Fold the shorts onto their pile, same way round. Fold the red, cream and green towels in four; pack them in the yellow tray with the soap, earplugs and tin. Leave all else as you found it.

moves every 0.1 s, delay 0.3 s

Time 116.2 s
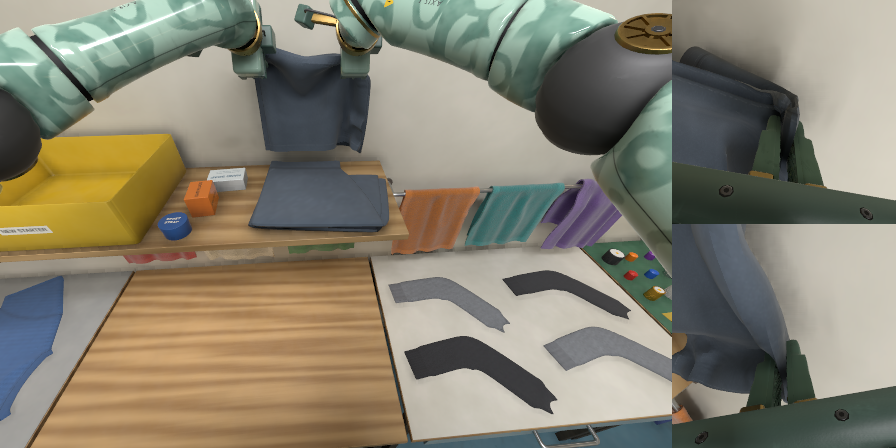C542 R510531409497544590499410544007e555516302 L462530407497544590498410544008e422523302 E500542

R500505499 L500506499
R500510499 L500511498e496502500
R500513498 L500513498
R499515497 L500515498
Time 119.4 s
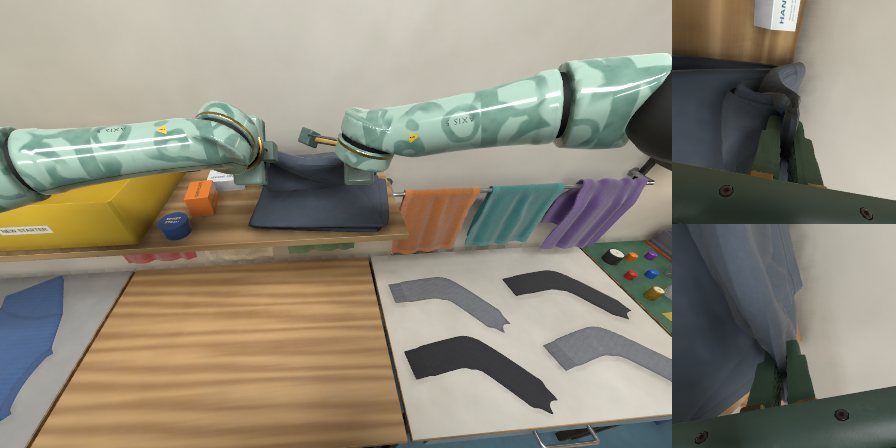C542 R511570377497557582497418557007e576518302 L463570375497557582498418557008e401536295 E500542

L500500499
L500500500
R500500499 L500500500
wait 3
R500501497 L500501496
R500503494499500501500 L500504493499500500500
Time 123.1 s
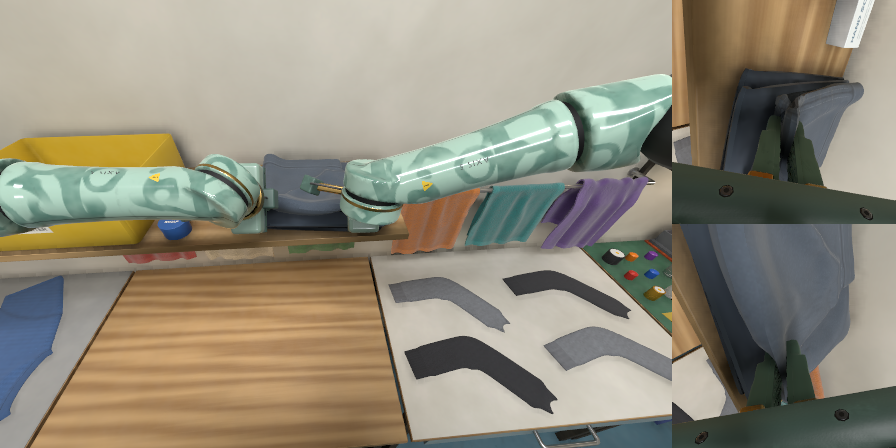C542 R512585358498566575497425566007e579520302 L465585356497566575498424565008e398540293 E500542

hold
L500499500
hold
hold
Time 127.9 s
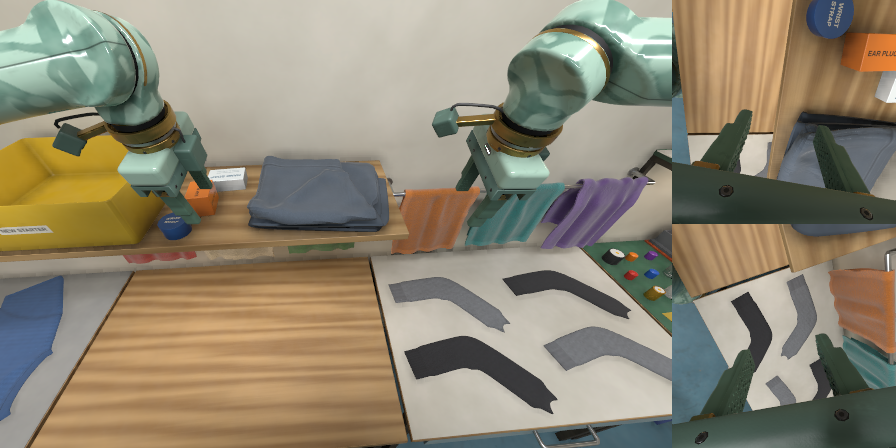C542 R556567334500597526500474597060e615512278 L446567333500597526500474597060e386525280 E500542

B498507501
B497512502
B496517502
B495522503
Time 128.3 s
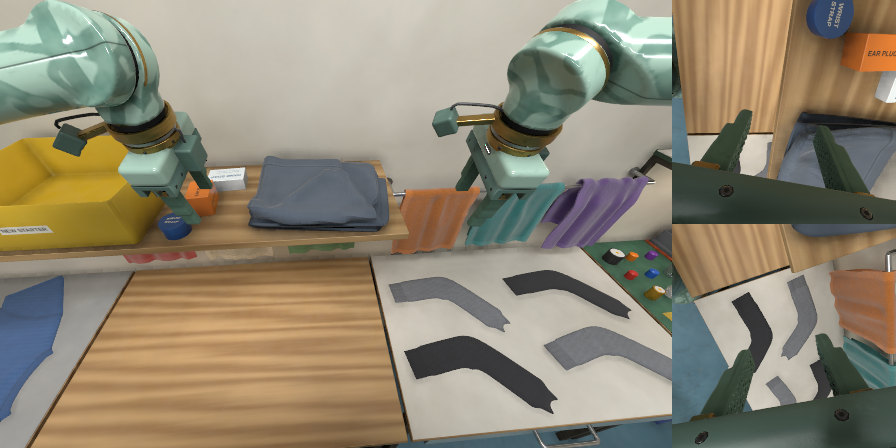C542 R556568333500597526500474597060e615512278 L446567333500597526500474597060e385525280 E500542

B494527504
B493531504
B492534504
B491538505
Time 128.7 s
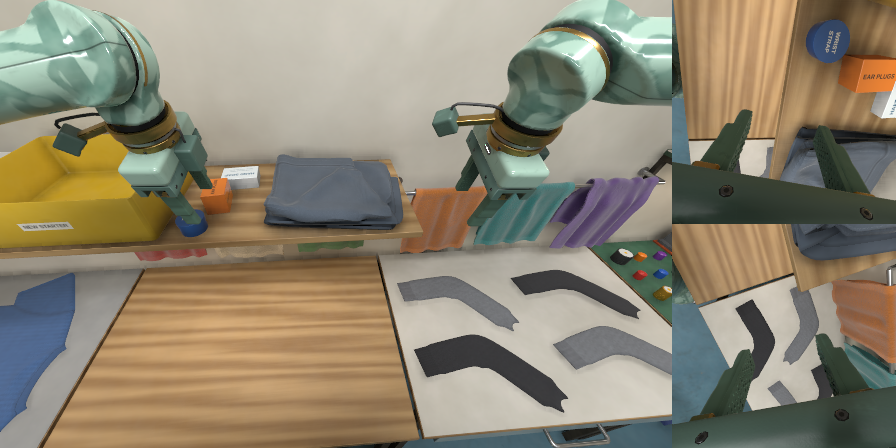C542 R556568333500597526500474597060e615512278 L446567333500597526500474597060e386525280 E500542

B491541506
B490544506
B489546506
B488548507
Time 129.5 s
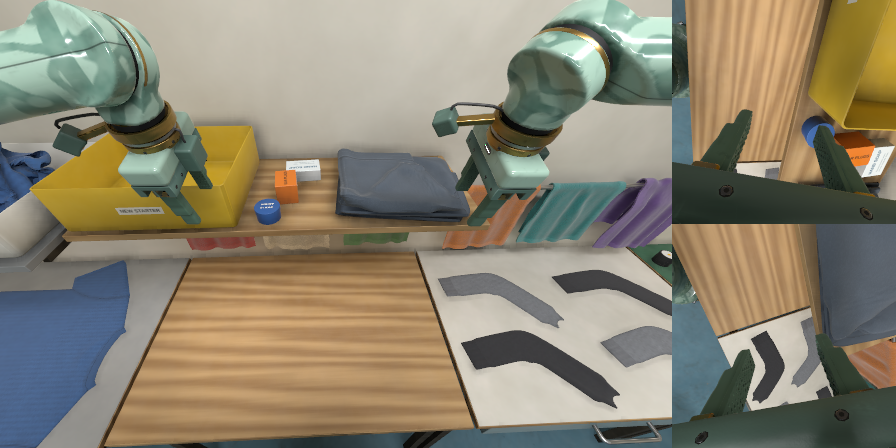C542 R556568333500597526500474597060e615512278 L446567333500597526500474597060e386525280 E500542

B488549506
B488548506
B489545506
B490543506
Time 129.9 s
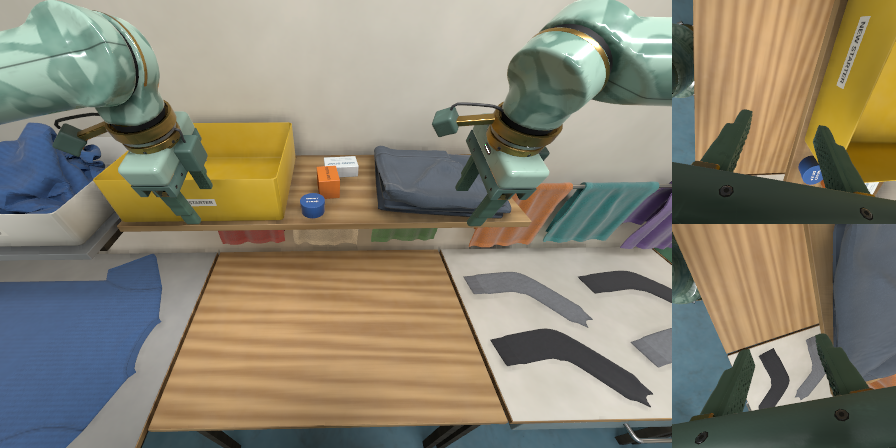C542 R556568333500597526500474597060e615512278 L446567333500597526500474597060e386525280 E500542

B491539505
B492537505
B492533505
B493529504
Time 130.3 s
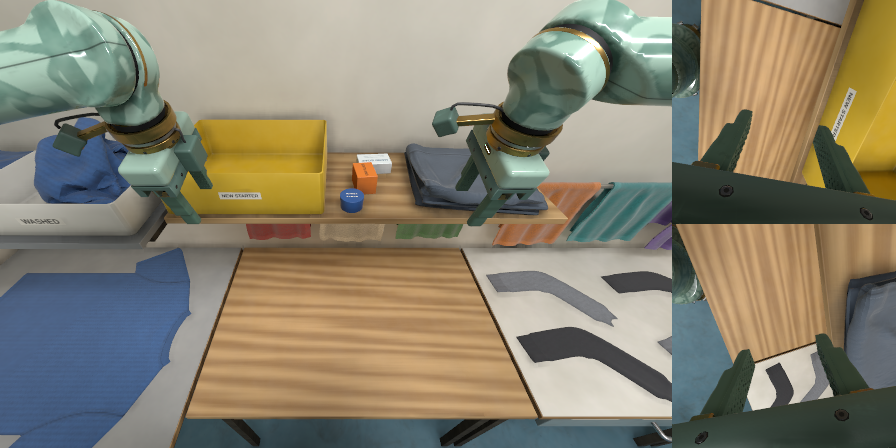C542 R556567333500597526500474597060e618512278 L446567333500597526500474597060e389525281 E500542

B494525503
B496520503
B497515502
B498510501
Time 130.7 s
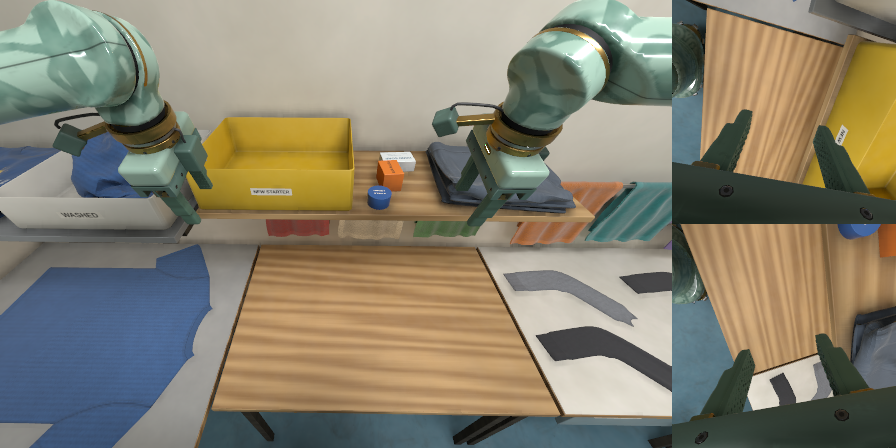C542 R556567333500597526500474597060e616512278 L446567333500597526500474597060e386525281 E500542

B499505501
hold
hold
hold
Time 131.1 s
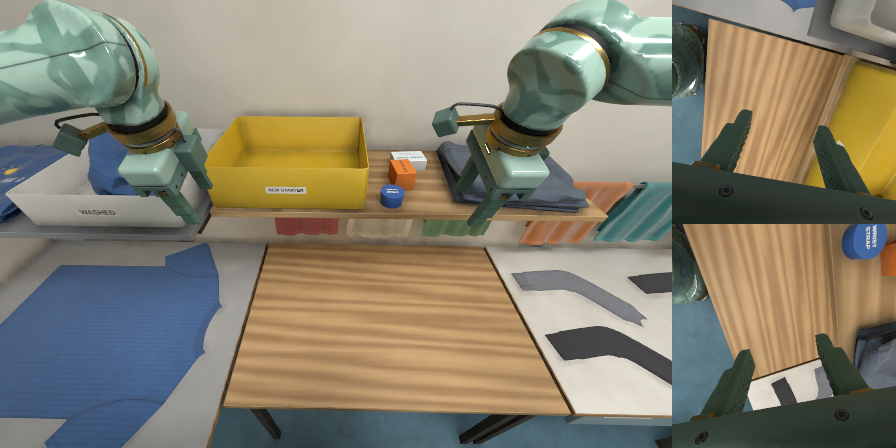C542 R556568333500597526500474597060e616512278 L446567333500597526500474597060e386525280 E500542

hold
hold
hold
R500501499 L500501499
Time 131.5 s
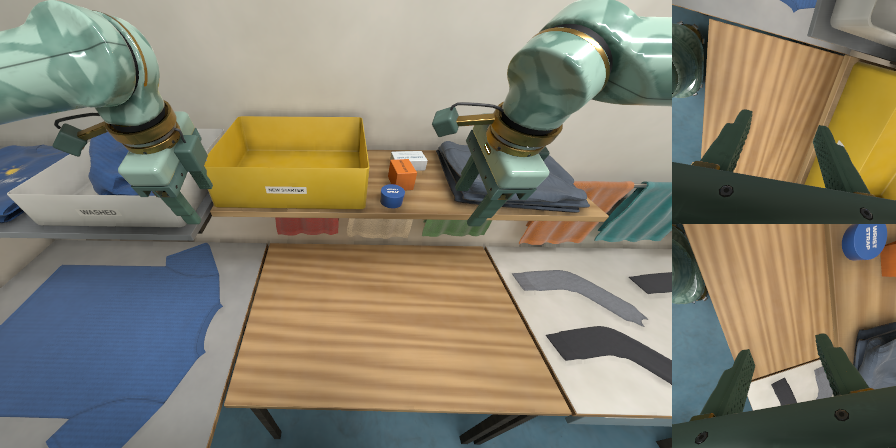C542 R556568333500597526500474597060e615512278 L446567333500597526500474597060e386525280 E500542

R500503500e500505501 L500503500e500504500
R500507500e501510501 L500507500e500508501
R500511500e501514502 L500510500e500511501
R500514500e501517502 L500513500e500514501
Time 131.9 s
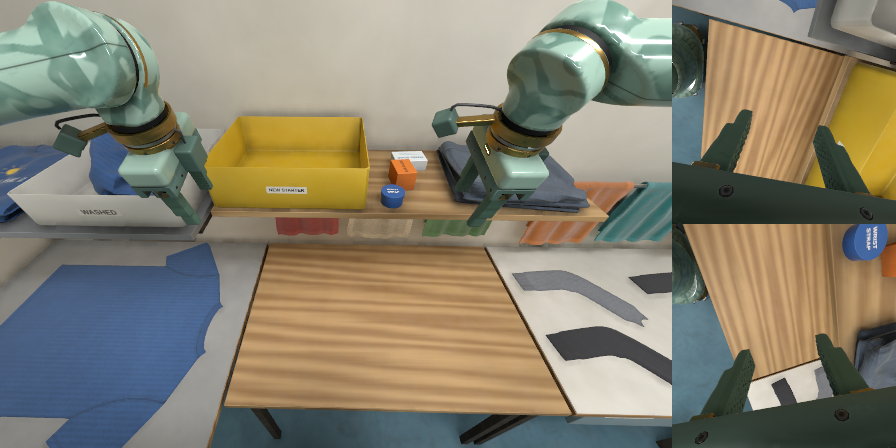C542 R556568333500597526500474597060e615512278 L446568333500597526500474597060e386525280 E500542

R500517499e501521502 L500517499e499518501
R500519499e502523502 L500520499e499521501
R500522500e502524503 L500523500e499522502
R500524500e502524503 L500524500e499522502
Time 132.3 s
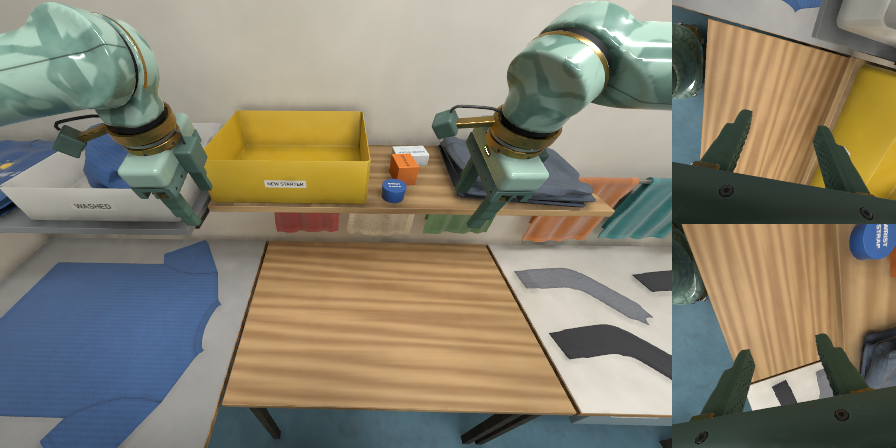C542 R556568333500597526500474597060e616513278 L446568332500597526500474597060e386525280 E500542

R500523500e501523503 L500523500e499521502
R500520500e501522502 L500520500e499521502
R500520499e501524502 L500520500e499522502
R500522499e502525503 L500522499e499522502
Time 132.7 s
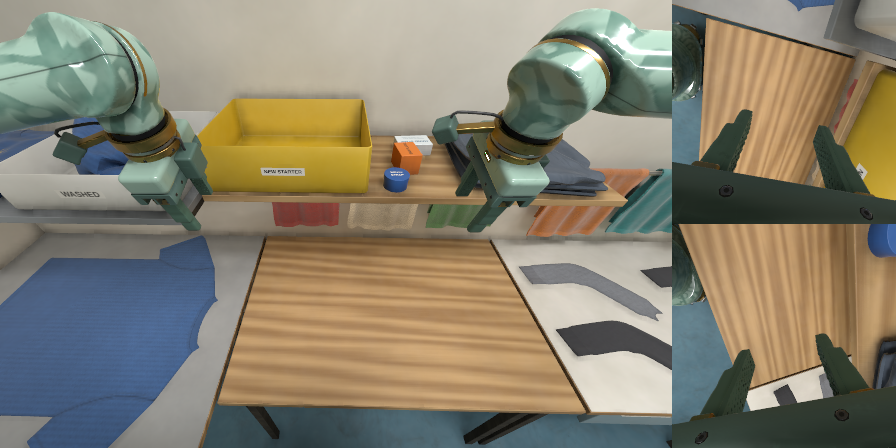C542 R556570331500597526500474597060e617515278 L446569331500597526500474597060e385526279 E500542

R501523500e502524503 L500522499e499522502
R500522500e502523503 L500521500e499522503
R500520500e501522503 L500520500e499521503
R500520500e501523503 L500521500e499521503
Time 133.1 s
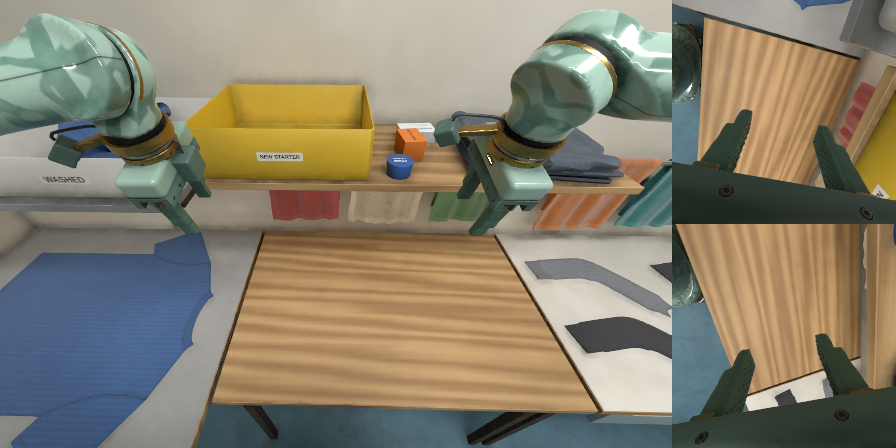C542 R556570330500597526500474597060e617516277 L446569329500597526500474597060e385526278 E500542

R500522500e502525504 L500523499499500500500e499523503
R500519500e501522504 L500519500e499520503
R500518499e501520503 L500517500e499518503
R500520499e502522503 L500520499e498521503
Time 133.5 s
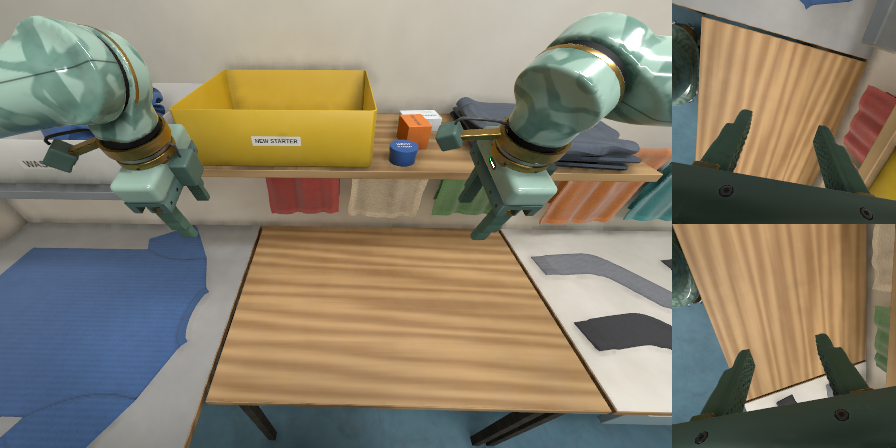C542 R556570328500597526500474597060e618517276 L446570327500597525500475597060e384527278 E500542

R500521499e502524504 L500522499e498522503
R500520500e502522504 L500520500e498521503
R500519500499500500500e501520504 L500519500e498519503
R500520500e501522504 L500520500e498520503
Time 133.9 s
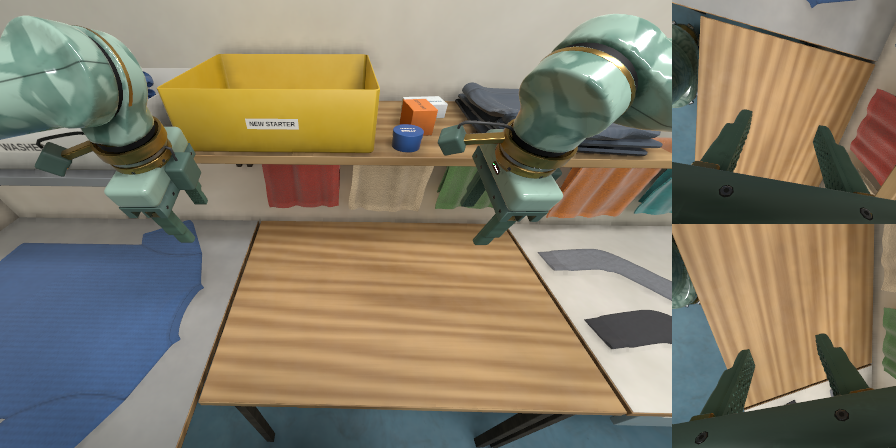C542 R556570325500597526500474597060e619518275 L446569325500597525500475597060e384526276 E500542

R500521499e502524505 L500521500e499521503
R500519500e502522504 L500519500e498520504
R500519500e502522504 L500518499e498520504
R501522499e502525505 L500521499e498523504
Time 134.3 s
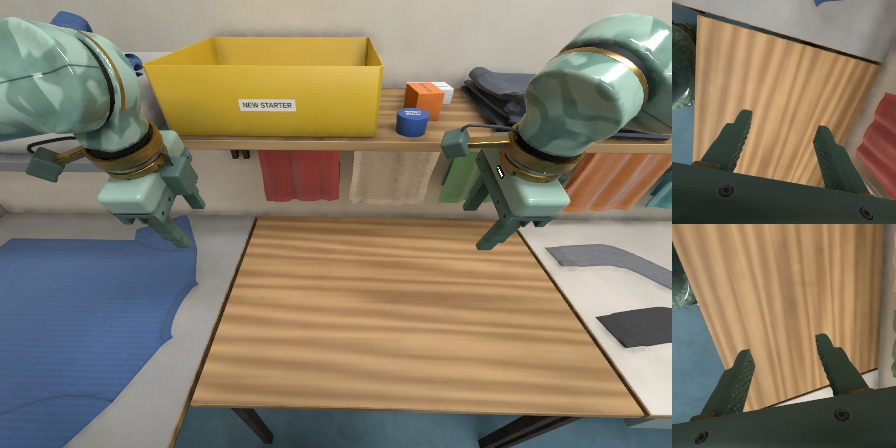C542 R556570322500597525500475597060e620519274 L446570322500597525500475597060e383527275 E500542

R501523500e503526505 L500523500e498524505
R500523500e502525506 L500523500e498523505
R500519499e502522505 L500519500e498520504
R500517499e502520505 L500517499e498518505
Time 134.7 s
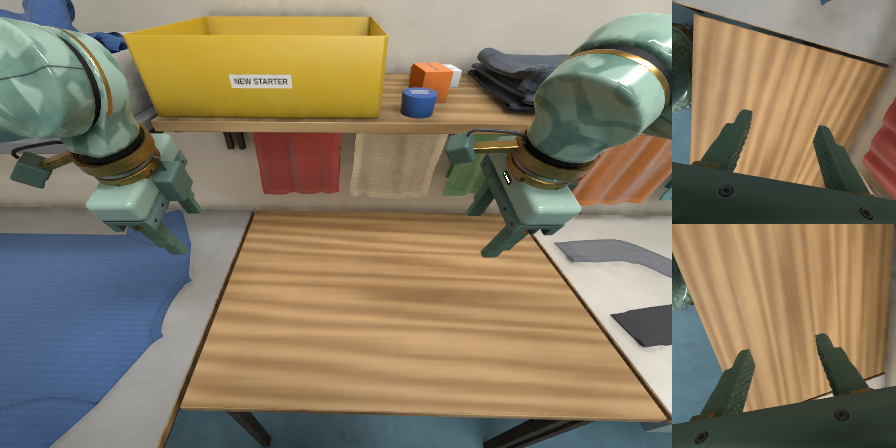C542 R556569318500597525500475597060e621519272 L446569318500597525500475597060e382526273 E500542

R500517499e502520505 L500518499e498518505
R500520500e502522506 L500520500e497519505
R500519500e502522506 L500519500e498519505
R500517500e502520505 L500517499e498518504
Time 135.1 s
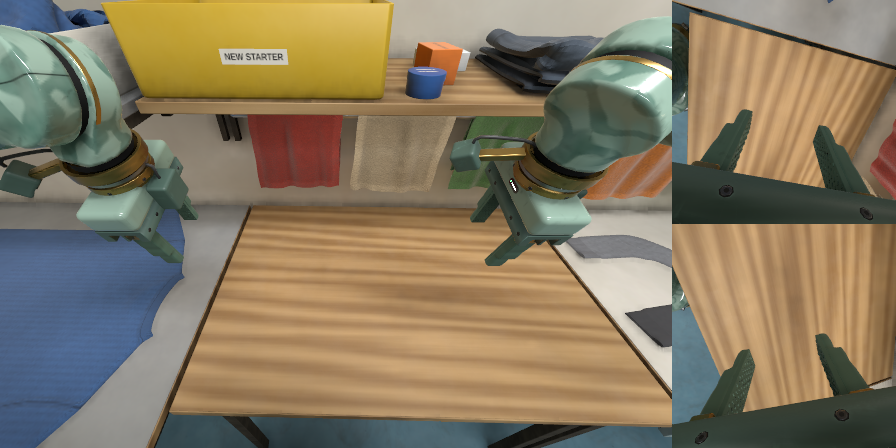C542 R556569315500597525500475597060e622520271 L446569314500597525500475597060e381527271 E500542

R500516499e502519505 L500516499e499517505
R500518499e502521506 L500518499e498519505
R500518500e502520506 L500518500e498518505
R500517500e502520506 L500517500e498518505
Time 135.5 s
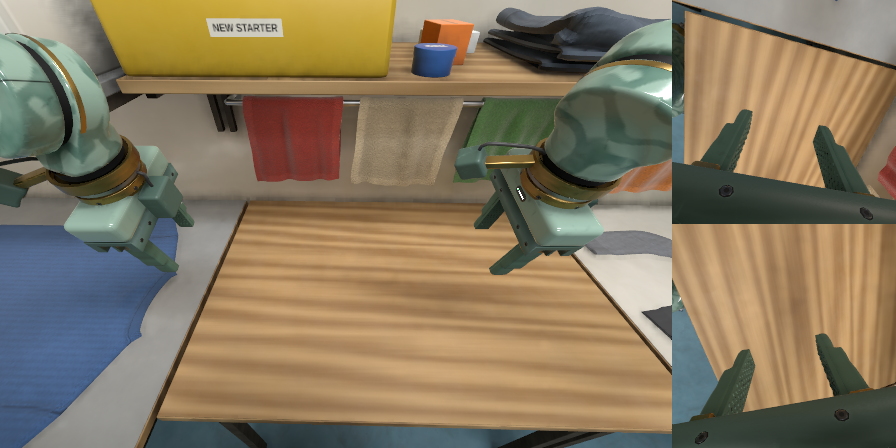C542 R556569311500597525500475597060e623521269 L446569311500597525500475597060e380526269 E500542

R500518499e502522506 L500518499e498519505
R500518499e502522506 L500517499e498519505
R501516499e502520506 L500516499e498517505
R501517499e502522506 L500517499e499518506
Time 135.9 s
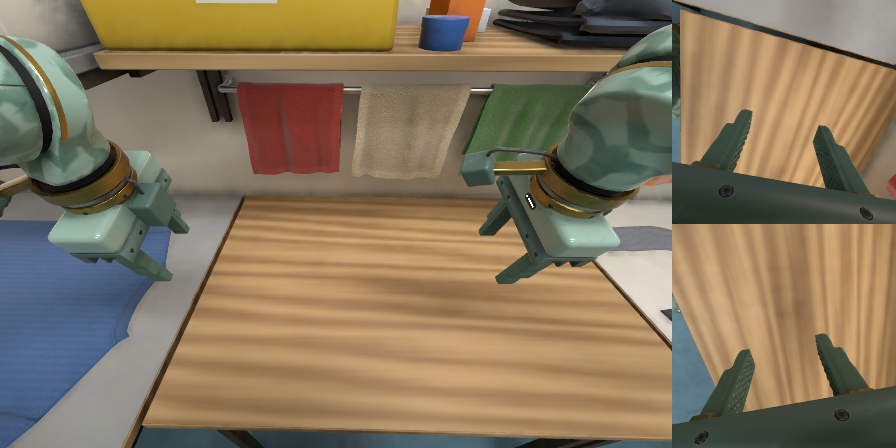C542 R556569307500597525500475597060e623522268 L446569306500597525500475597060e380526267 E500542

R500517499e502524508 L500518499e498520506
R500515500501500500500e501522508 L500514500e498519506
R500511499e501517506 L499511499e499514504
R500508498e501512504 L500508498e498509502
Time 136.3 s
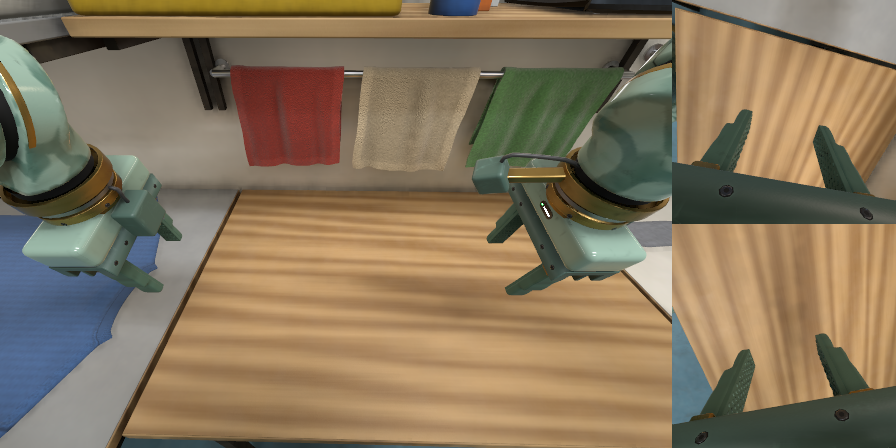C542 R556567302500597525500475597060e624522265 L446567301500597525500475597060e379525264 E500542

Re500507503 L500504498501500500500e499506501
Le500501500
hold
hold
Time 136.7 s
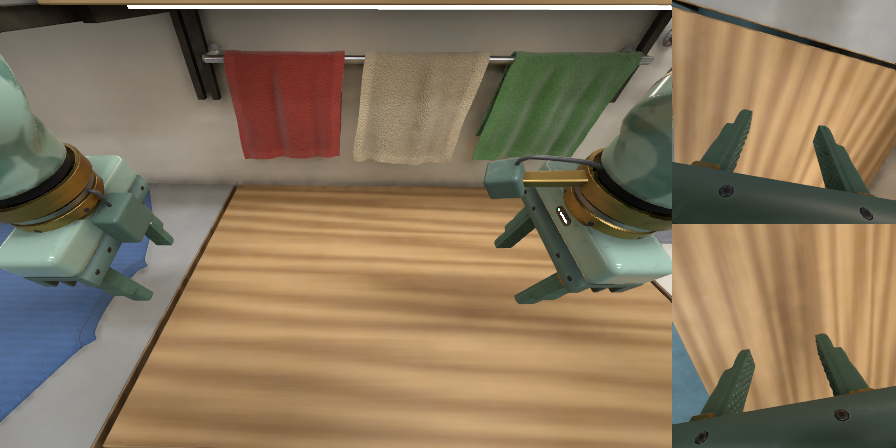C542 R556565298500597526500474597060e625523264 L446565298500597526500474597060e378524263 E500542

hold
hold
E500490
E500467
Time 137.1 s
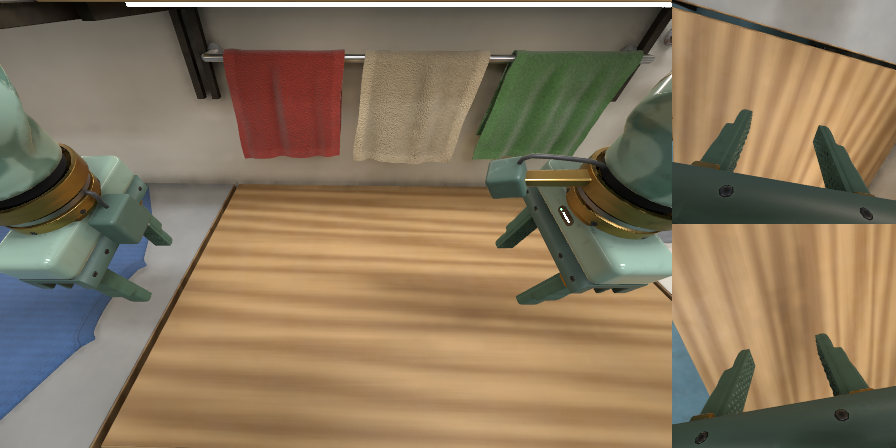C542 R556565298500597526500474597060e625523264 L446565298500597526500474597060e378524262 E500542

E500442
E500429
E500440
hold
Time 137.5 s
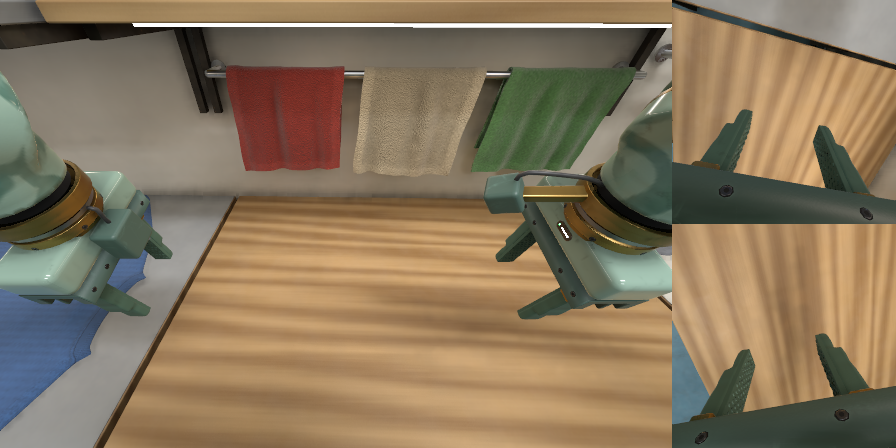C536 R556568298500597526500474597060e625525264 L446568297500597526500474597060e378526261 E500536

hold
hold
hold
hold
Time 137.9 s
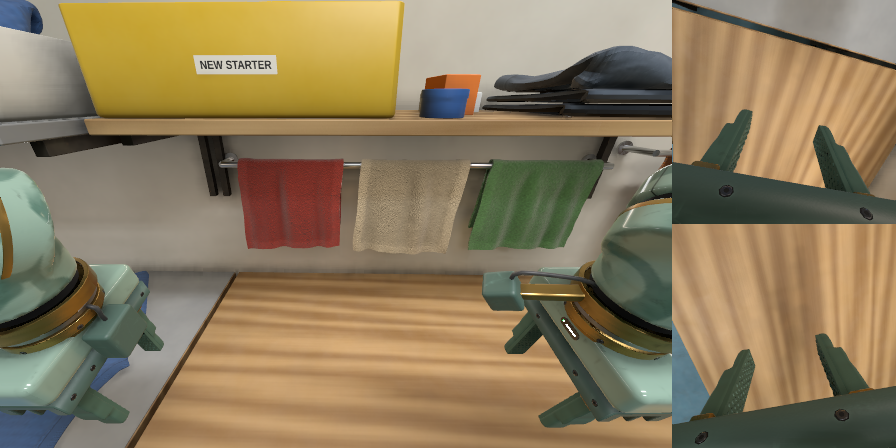C524 R556573297500597526499474597060e625531263 L446573296500597526500474597060e378531260 E500524

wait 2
R498501504501501502500 L500502501500501500500
R496503509501502505500 L500505503501502500500
R493505516501504508500 L500509505502502500500
R490506521502505512500 L499511506503503500500
R487507526502506514500 L499513508503505499500
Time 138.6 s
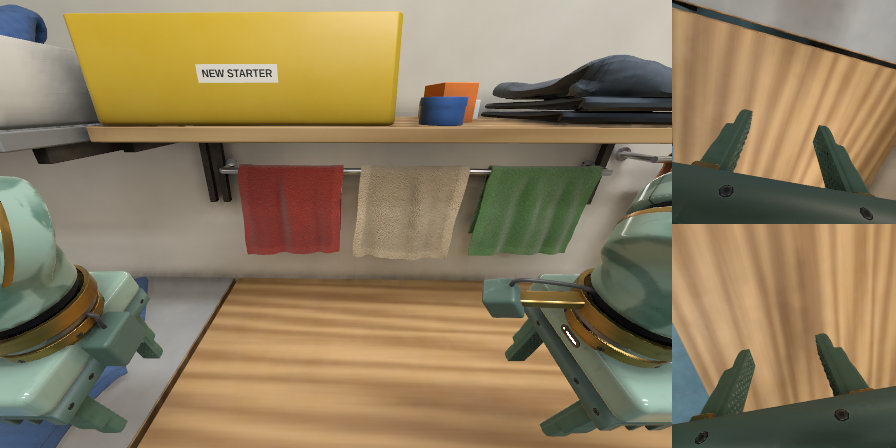C524 R555573298498596527501474596060e625532263 L446574297500597526500474597060e378533261 E500524

R485507530502506516500 L500514509503506499500
R484506532503507517500 L499514510504505500500
R484505533503507517500 L499513509504505500500
R483504533503507517500 L500512508504505499500
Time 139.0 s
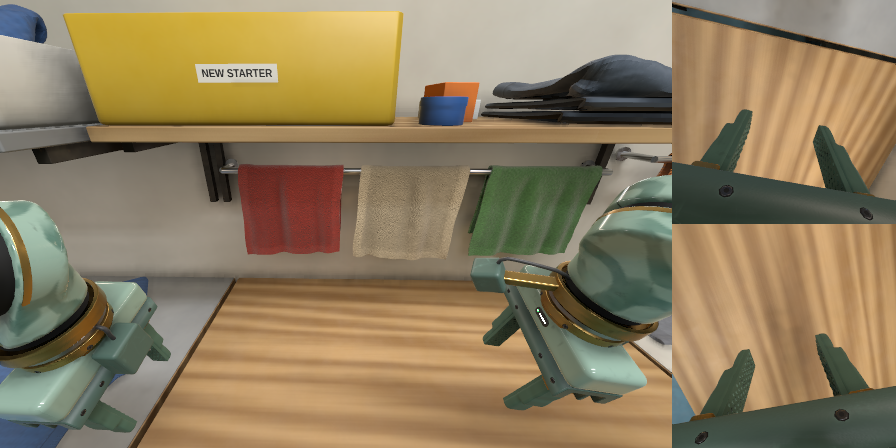C524 R551577308484594529513473595060e625539265 L446579300502595530506470595060e377538260 E500524

R482503534503507517500 L499511508504505499500
R483502534503507517500 L499509508504505500500
R482501534503507517500 L500508508504505500500
R482500534503506516500 L500508508503505499500
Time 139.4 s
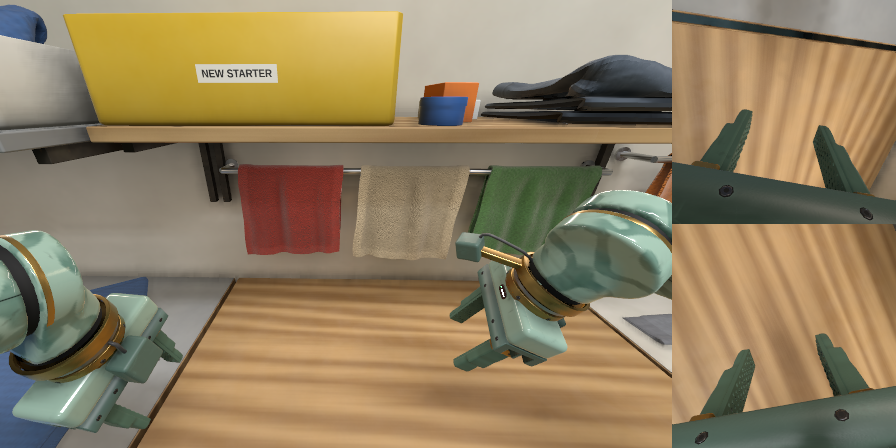C524 R544579322465587535529475592060e624546267 L446585304505594534513465593060e375543259 E500524

R482500535503506515500 L500508507503505499500
R481499536503506514500 L499507507504504499500
R481499536503506514500 L499507507504504499500
R480498535503506515500 L500506506503504499500
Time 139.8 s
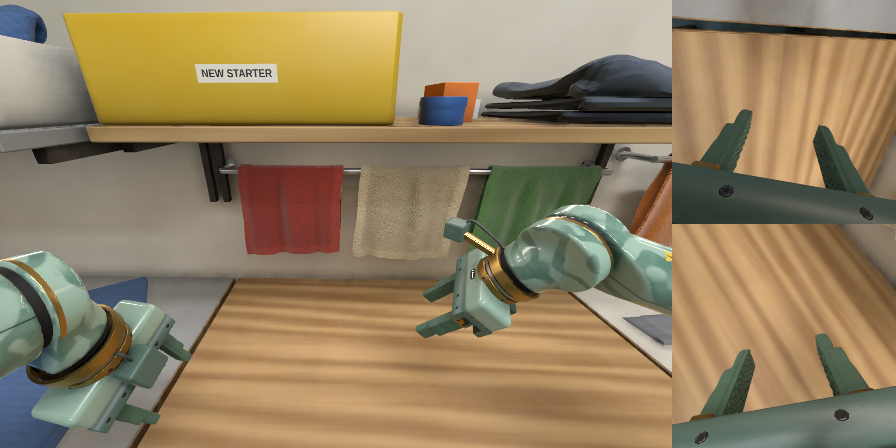C524 R537580337450576542543480588060e620553272 L445588307508592538519461590060e374547258 E500524

R480498536503506515500 L500506506503504499500
R480498537503506515500 L500505506504504499500
R480497536503506514500 L499504506504504499500
R481496533503506513500 L500503505503504499500
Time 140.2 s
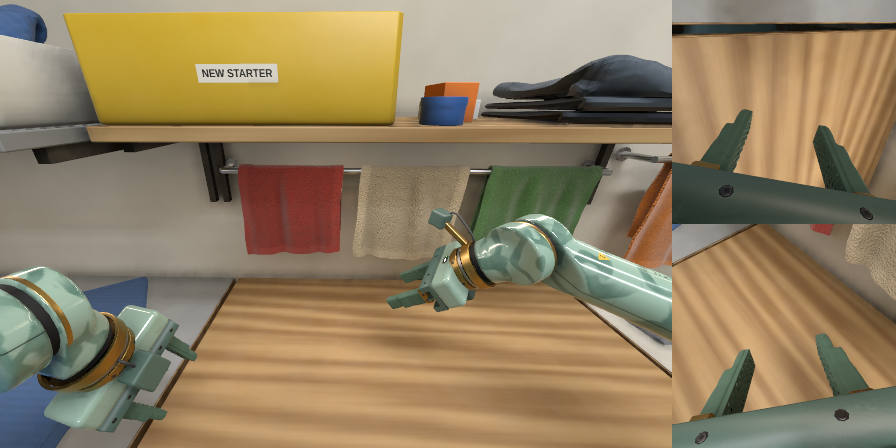C524 R529580352439563549554488583060e613561278 L445591310512590542524456586060e373550256 E500524

R483496529503505512500e479510512 L500502504502503499500
R487497522502504509500 L500501503502502499500
R491497515502503506500 L500500502502502499500
R495498508
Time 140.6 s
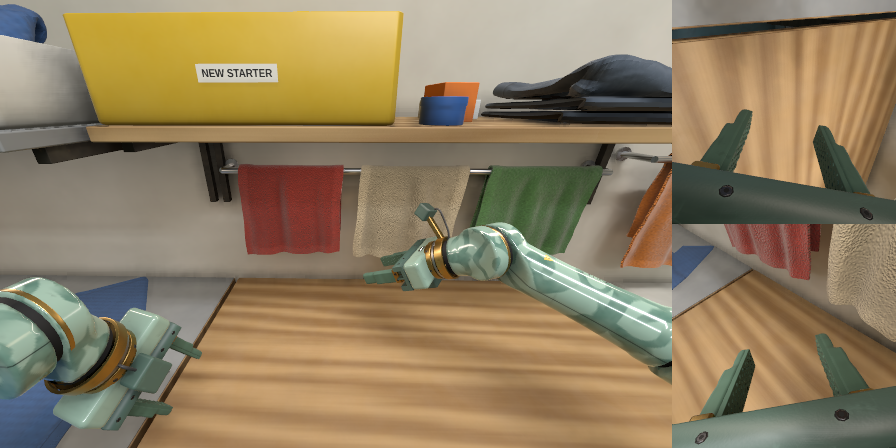C524 R521580367433549556562497578060e604567283 L445593313516588546529452583060e373551254 E500524

hold
hold
R500499499
hold
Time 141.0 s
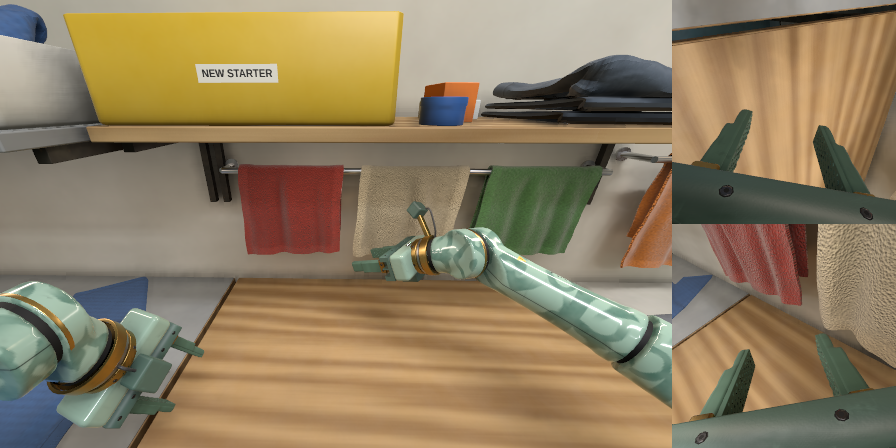C524 R518580373431543559565500576060e600568285 L445594314517587547530450581060e372552254 E500524

L500499502501500500500
L501497508503500499500
L502493515506499497500
L502490523509499496500
L502486532512499496500
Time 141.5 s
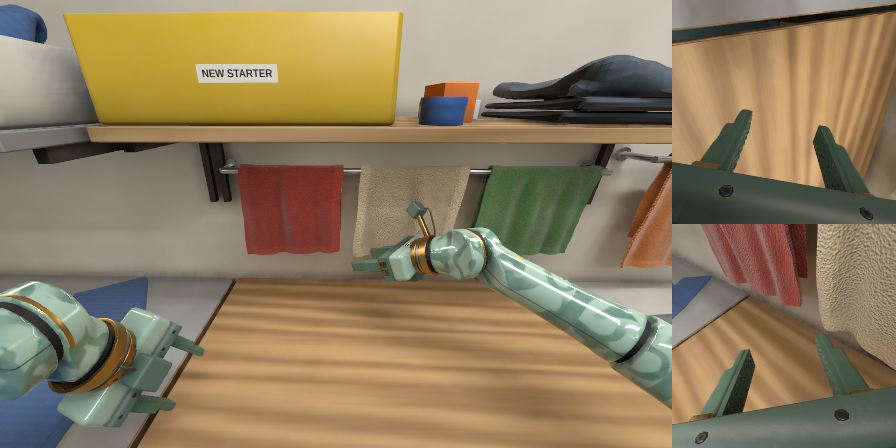C524 R518580373431543559565499576060e600568285 L445594315518586548530449581060e372552254 E500524

L502480539515500495500e502500504
L501475544519500495500e502498504
L499469548522501495500e502500504
L497464550525503497500e503502505
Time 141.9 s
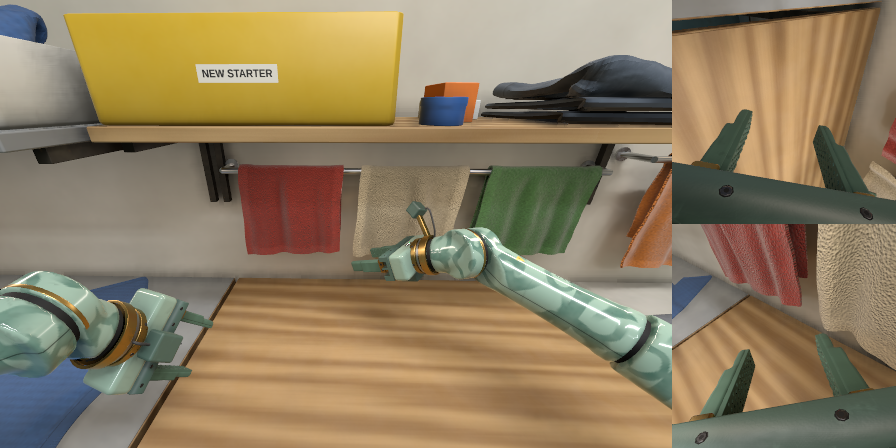C524 R518580373432543559565499576060e600568285 L446588329522575562525434571060e373553255 E500524

L496459551528504499500e503502505
L495455549531505501500e504502506
L495454544532507504500e504503506
L495454538532509508500e504504506
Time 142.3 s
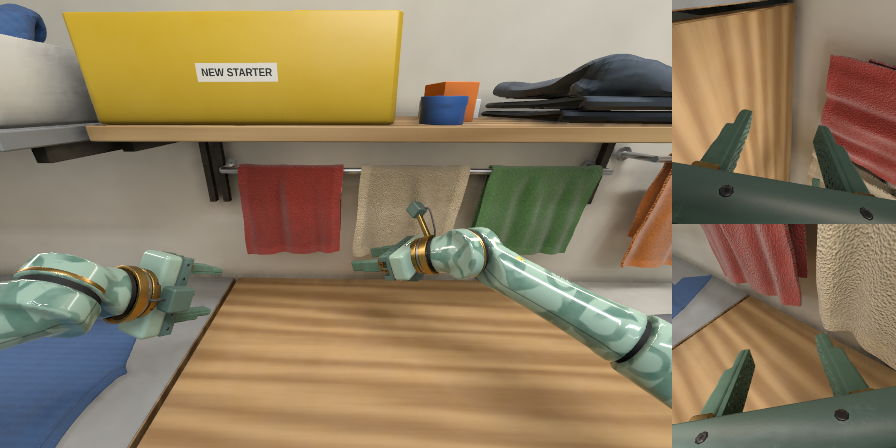C524 R518579373432543559565499576060e600568285 L445573350528549583524413543060e375553258 E500524

L497457531531511512500e504504506
L499461524531512516500e505504507
L502470517529513519500e505504507
L504481511527514522500e505506506
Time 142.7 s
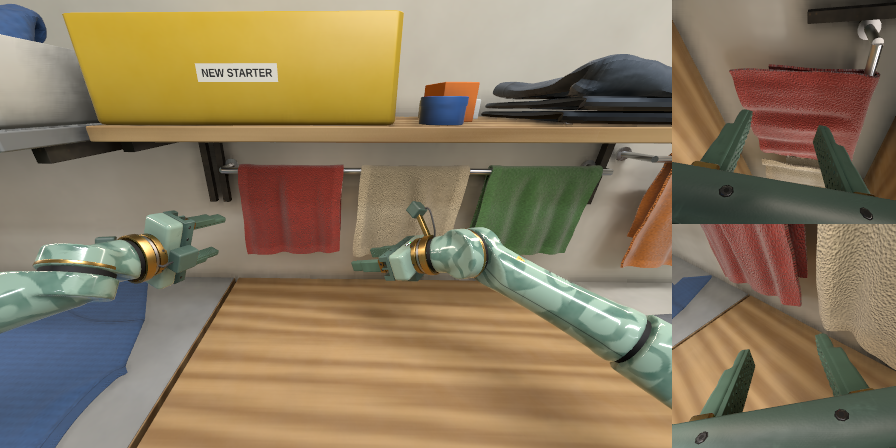C524 R518580373432543559565499576060e600568285 L443555367536512592538407498060e376554261 E500524

L504493507523514525500
L504505505519514527500
L503516503516514528500e506505507
L501525501512513528500e506507507
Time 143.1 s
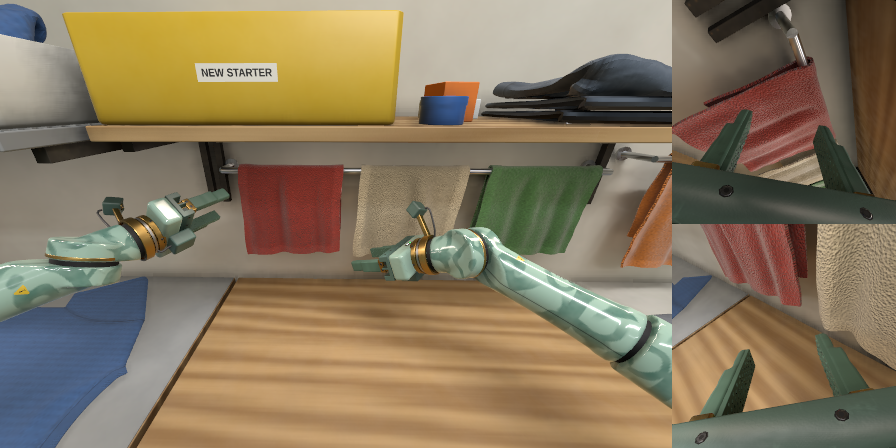C524 R518579373432543559565499576060e600568285 L444547373554493584559432456060e379555264 E500524

L497532500508511528500e505504506
L493535499505510527500e504502505
L490536498502509524500e504501505
L488535498499508522500e504501505
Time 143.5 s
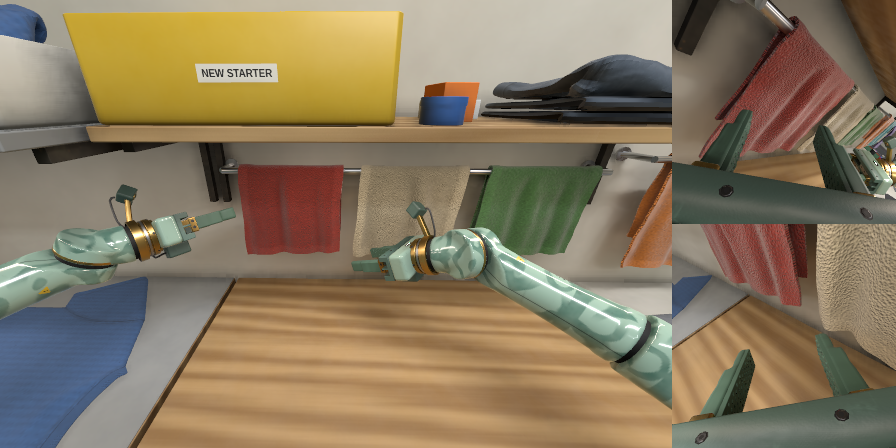C524 R518580373431543559565499576060e600568285 L444557374570505572569470435060e381557266 E500524

L486532498498507520500e504501505
L486529497497506517500e503500503
L488523497497504513500e503500503
L490517497498503510500e502500502
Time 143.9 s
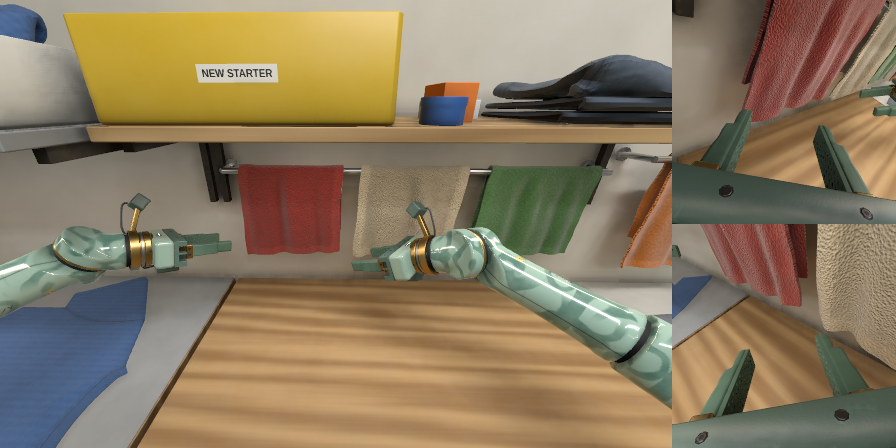C524 R518579373431543559565499576060e600568285 L439572373573529563567493426060e383558268 E500524

L493511498499502506500e501500501
L496505499499500503500e500500501
hold
L500499499500500500500
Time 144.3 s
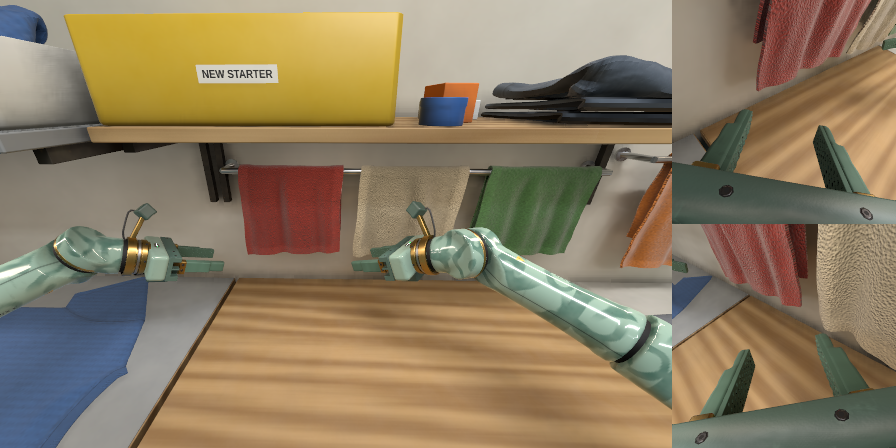C524 R518580373431543559565499576060e600568285 L435580372570541558564500423060e383558269 E500524

hold
hold
R498498501 L502498502
R496497504 L503496504
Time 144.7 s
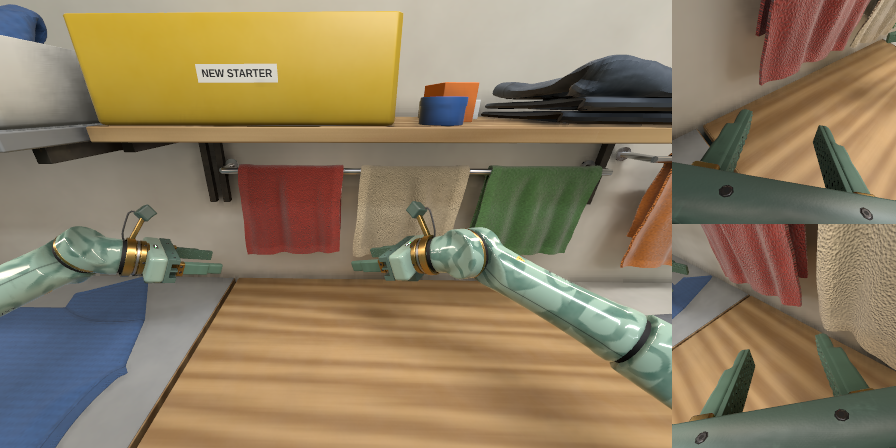C524 R518580373431543559565499576060e600568285 L434581372570542558564500423060e383558269 E500524

R494496507500500501500 L505496508
R492496510 L506496510
R490495512 L508497512
R488496513 L509497514
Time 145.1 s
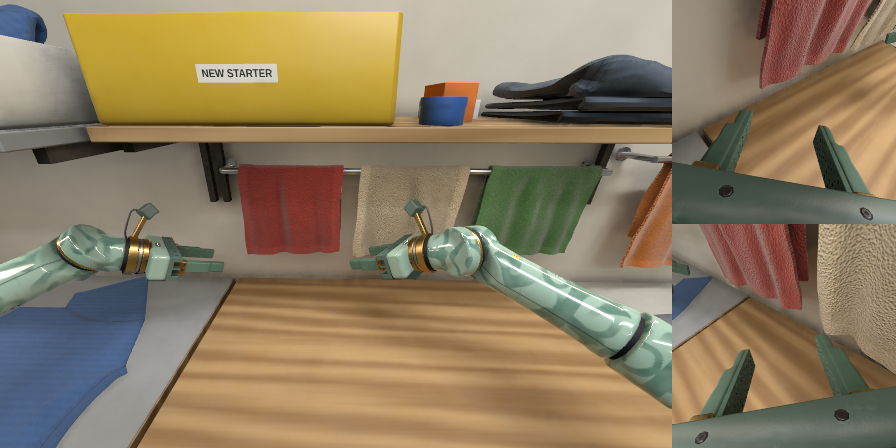C524 R517579374431543559565500576060e599568286 L435580374570542558564500423060e384558270 E500524

R487497513500500500500 L511498514
R488499513 L511498513
R488498513 L511499513
R488499512 L511500512
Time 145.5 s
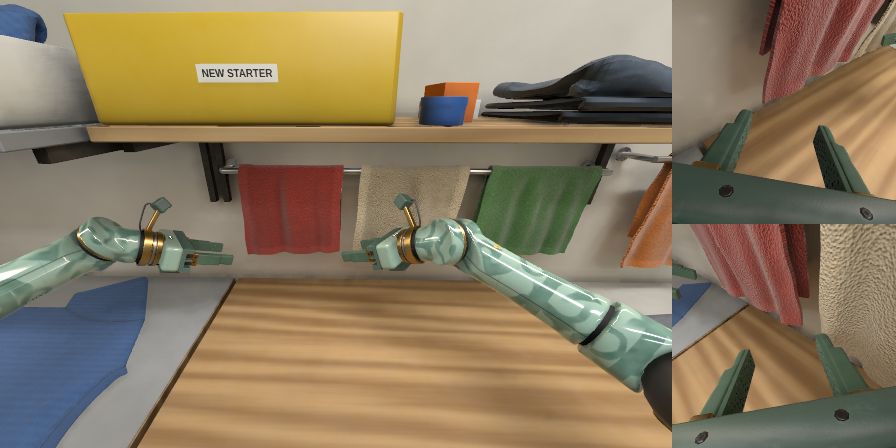C524 R511578380431542559565500576060e591566290 L439579380570542558564500423060e391557277 E500524

R487501511 L512502511
R487504511 L512504511
R487506511 L513506510
R487507511 L514508510
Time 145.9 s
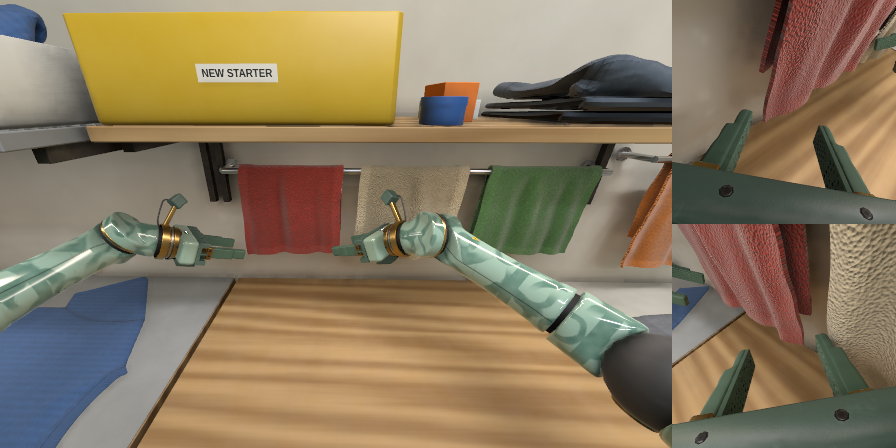C524 R506578386431542558565500576060e582565293 L444579386570542558564500423060e398557282 E500524

R489508510 L512509509
R491507508 L510508507
R493506506 L509506505
R495504503 L506503503
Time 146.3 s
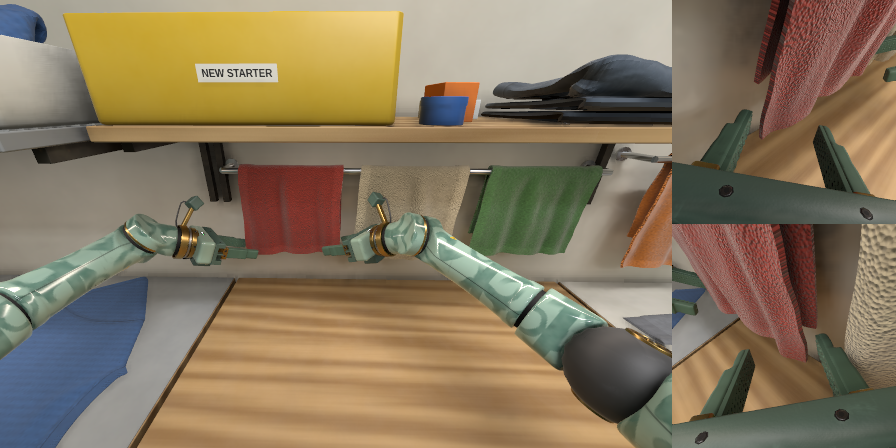C524 R500581390431542558565500576060e573565295 L449583390570542558564500423060e405559286 E500524

R497502501 L503501501
hold
hold
L500499499
